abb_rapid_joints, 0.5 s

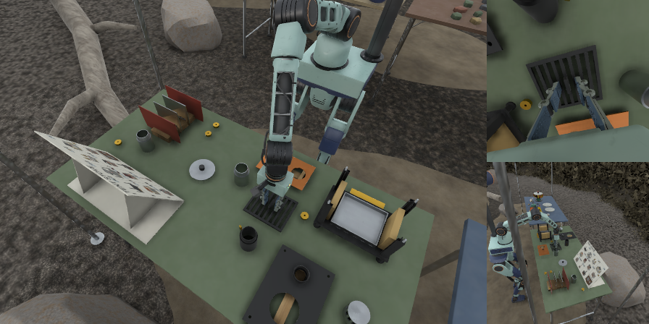R joints 8 62 23 82 -31 43 28, 593 75 32, -1 1 -100, 0 -100 -1, 36. Torso joints 356. Base. Camera 1024 240 866, -50 -33 -80, -55 84 0
MoveAbsJ [7.8,62.1,23.5,82.4,-30.8,42.5,27.6], vmax, fine, tool0;
g_MoveTo 36.0;
Set_torso [356.3];
Set_base [0.0,0.0,0.0];

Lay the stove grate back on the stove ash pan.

MoveAbsJ [7.8,62.1,23.4,82.4,-30.7,42.4,27.8], vmax, fine, tool0;
g_MoveTo 0.7;
Set_base [0.2,-0.1,0.0];
